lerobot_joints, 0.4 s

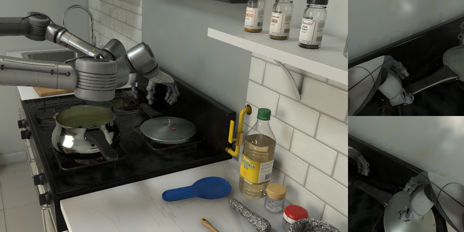R joints 76 43 -77 89 54 -55 78, 791 -76 1066, -1 24 -97, 100 0 -1, 59, tips 13 14 134, 25 89 135, 7 89 135, -11 89 132. L joints 77 45 -88 81 58 -39 76, 818 125 1014, -1 -28 -96, -100 2 0, 51, tips 13 -17 134, 24 -84 135, 7 -85 135, -11 -85 131. Torso joints 812. Base. Camera 189 -1245 1561, 46 80 -39, 87 -48 4
{"right_j1.pos": 76.5, "right_j2.pos": 42.8, "right_j3.pos": -77.3, "right_j4.pos": 88.9, "right_j5.pos": 54.3, "right_j6.pos": -55.2, "right_j7.pos": 77.9, "right_grip.pos": 57, "right_thumb_x.pos": 12.5, "right_thumb_y.pos": 13.6, "right_thumb_z.pos": 134.1, "right_index_x.pos": 24.5, "right_index_y.pos": 88.6, "right_index_z.pos": 135.1, "right_middle_x.pos": 6.5, "right_middle_y.pos": 89.0, "right_middle_z.pos": 135.0, "right_ring_x.pos": -11.4, "right_ring_y.pos": 89.5, "right_ring_z.pos": 131.7, "left_j1.pos": 77.1, "left_j2.pos": 44.8, "left_j3.pos": -87.8, "left_j4.pos": 81.4, "left_j5.pos": 58.3, "left_j6.pos": -39.1, "left_j7.pos": 75.5, "left_grip.pos": 49, "left_thumb_x.pos": 13.1, "left_thumb_y.pos": -17.0, "left_thumb_z.pos": 133.9, "left_index_x.pos": 24.5, "left_index_y.pos": -84.3, "left_index_z.pos": 135.3, "left_middle_x.pos": 6.5, "left_middle_y.pos": -84.7, "left_middle_z.pos": 135.3, "left_ring_x.pos": -11.5, "left_ring_y.pos": -85.3, "left_ring_z.pos": 130.9, "t1.pos": 812.4, "forward.pos": 0.0, "left.pos": 0.0, "turn_left.pos": 0.0}

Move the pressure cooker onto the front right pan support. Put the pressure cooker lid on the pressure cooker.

{"right_j1.pos": 76.4, "right_j2.pos": 31.2, "right_j3.pos": -79.1, "right_j4.pos": 77.5, "right_j5.pos": 50.5, "right_j6.pos": -53.8, "right_j7.pos": 80.4, "right_grip.pos": 57, "right_thumb_x.pos": 12.3, "right_thumb_y.pos": 13.3, "right_thumb_z.pos": 134.1, "right_index_x.pos": 24.5, "right_index_y.pos": 88.7, "right_index_z.pos": 135.1, "right_middle_x.pos": 6.5, "right_middle_y.pos": 89.1, "right_middle_z.pos": 135.0, "right_ring_x.pos": -11.4, "right_ring_y.pos": 89.6, "right_ring_z.pos": 131.7, "left_j1.pos": 77.1, "left_j2.pos": 44.9, "left_j3.pos": -87.8, "left_j4.pos": 81.6, "left_j5.pos": 58.3, "left_j6.pos": -39.1, "left_j7.pos": 75.6, "left_grip.pos": 49, "left_thumb_x.pos": 12.7, "left_thumb_y.pos": -16.8, "left_thumb_z.pos": 133.9, "left_index_x.pos": 24.5, "left_index_y.pos": -84.4, "left_index_z.pos": 135.3, "left_middle_x.pos": 6.5, "left_middle_y.pos": -84.6, "left_middle_z.pos": 135.3, "left_ring_x.pos": -11.5, "left_ring_y.pos": -85.5, "left_ring_z.pos": 130.9, "t1.pos": 812.1, "forward.pos": 0.0, "left.pos": -0.1, "turn_left.pos": 0.0}
